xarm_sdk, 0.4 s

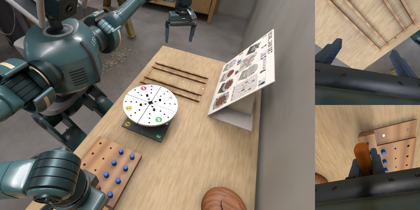R 425 -396 136, 0 0 -100, -100 0 0, 17. L 380 349 203, 0 1 -100, -84 -54 -1, 106. Base. Camera 592 -429 617, -24 62 -75, 91 41 5
right.set_servo_cartesian([424.9, -395.7, 135.7, 179.9, 0.2, -90.2])
right.set_gripper_position(132)
left.set_servo_cartesian([380.5, 348.6, 203.3, -179.6, 0.3, -57.5])
left.set_gripper_position(821)
base.move(0.0, 0.0, 0.0)

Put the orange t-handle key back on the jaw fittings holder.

right.set_servo_cartesian([424.9, -395.7, 125.9, 180.0, 0.2, -90.2])
right.set_gripper_position(0)
left.set_servo_cartesian([380.3, 348.4, 203.2, -179.6, 0.3, -57.5])
